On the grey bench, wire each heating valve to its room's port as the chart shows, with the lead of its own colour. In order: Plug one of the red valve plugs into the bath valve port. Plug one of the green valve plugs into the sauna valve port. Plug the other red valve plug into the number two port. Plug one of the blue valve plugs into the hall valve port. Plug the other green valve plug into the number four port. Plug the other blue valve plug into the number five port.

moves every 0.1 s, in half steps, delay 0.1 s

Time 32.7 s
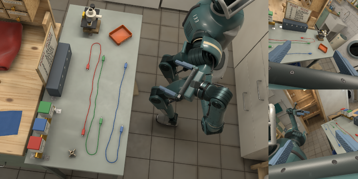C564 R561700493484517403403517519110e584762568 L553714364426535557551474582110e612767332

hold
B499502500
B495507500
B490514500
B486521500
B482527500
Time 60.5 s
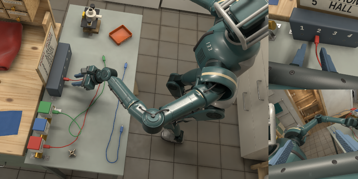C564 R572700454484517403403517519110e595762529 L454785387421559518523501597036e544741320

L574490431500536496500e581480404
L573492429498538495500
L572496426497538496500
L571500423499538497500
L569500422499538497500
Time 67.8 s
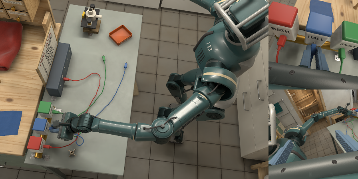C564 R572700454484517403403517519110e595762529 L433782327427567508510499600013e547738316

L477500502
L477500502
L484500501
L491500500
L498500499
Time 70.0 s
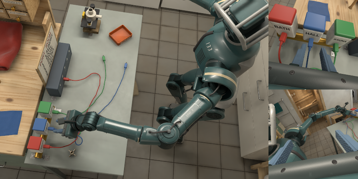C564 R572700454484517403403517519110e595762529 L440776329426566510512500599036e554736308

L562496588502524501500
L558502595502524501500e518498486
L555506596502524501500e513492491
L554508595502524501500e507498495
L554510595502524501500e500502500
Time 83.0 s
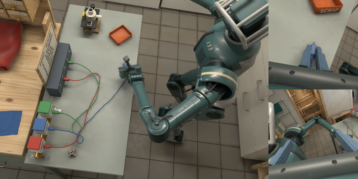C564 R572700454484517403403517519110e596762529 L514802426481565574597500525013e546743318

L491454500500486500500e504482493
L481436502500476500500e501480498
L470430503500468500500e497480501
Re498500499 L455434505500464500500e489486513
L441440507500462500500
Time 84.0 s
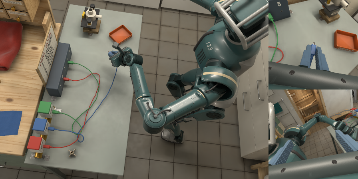C564 R572700454484517403403517519110e595762529 L492779428447565555572500569013e540738326

L416508508499462502500
L417518506500462500500
L419522507500462500500
L421528506499462502500
L424534505499462502500
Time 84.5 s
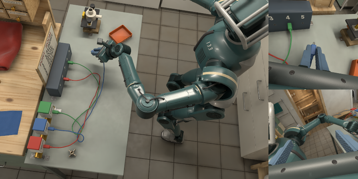C564 R572700454484517403403517519110e596762529 L469781430432565533544500590013e533740342

L429540503499464502500
L439540501499466502500e493518574
L455534500500474500500e496512558
L471526499500482500500
L486516497
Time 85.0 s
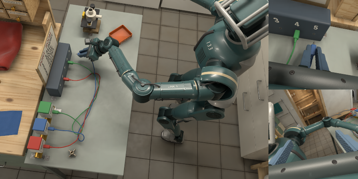C564 R572701454484517403403517519110e595762529 L451791431425565510512500599013e530745363

hold
hold
hold
L486500502
L473500505500498500500
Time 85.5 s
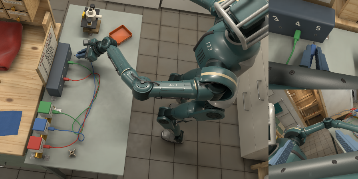C564 R572700454484517403403517519110e595762529 L450792431424565508510500599013e530746364

L472500507
L476500504
L479498501
L482498500
L481498502
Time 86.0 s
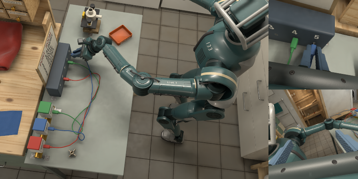C564 R572700454484517403403517519110e595762529 L444792432425565507509500600013e531746369

L478500500
L475500501
L475500501
L483500498
L490500497
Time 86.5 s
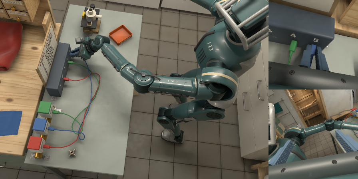C564 R573700454484517403403517519110e595762529 L442792432425566507509500600013e531747373

L496500498
L503500499
L503500499
hold
hold
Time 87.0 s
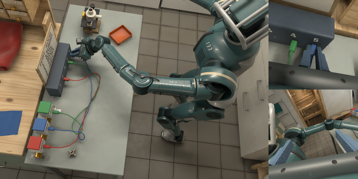C564 R572700454484517403403517519110e595762529 L442793432424565507510500600013e531747371

L503500499500500500523
hold
hold
hold
hold
hold
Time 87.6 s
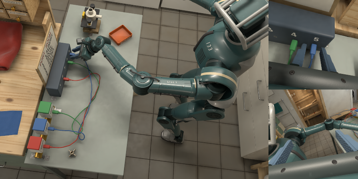C564 R572700454484517403403517519110e595762529 L443793432424565507510500600036e531747370

L507492499
L519482498
L535470497
L549458495
L562448492
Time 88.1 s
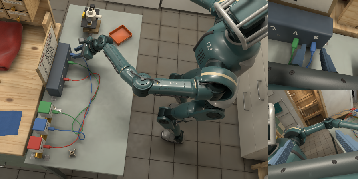C564 R572700454484517403403517519110e595762529 L448788432424565508510500600036e530743364

L568442493
L568442493
L563446495e502464472
L551456496
L538468496
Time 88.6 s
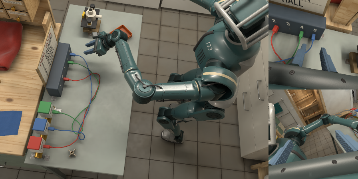C564 R572700454484517403403518519110e595762529 L464774430424564508510500600036e531737355

L521482497
L509492500
hold
L500500500
hold
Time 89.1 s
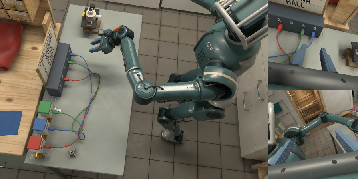C564 R572700454484517403403517519110e595762529 L469770429424565508510500600036e531734353

hold
hold
hold
hold
hold
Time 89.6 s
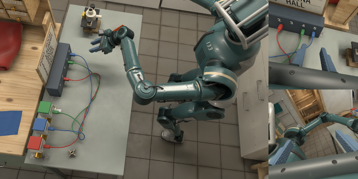C564 R572700454484517403403517519110e595762529 L469770429424565508510500600036e531734353

hold
hold
hold
hold
hold
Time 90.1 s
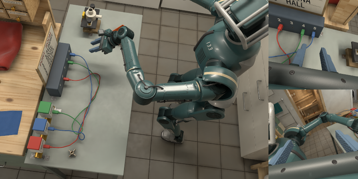C564 R572700454484517403403517519110e595762529 L469770429424565508510500600036e531734353

done
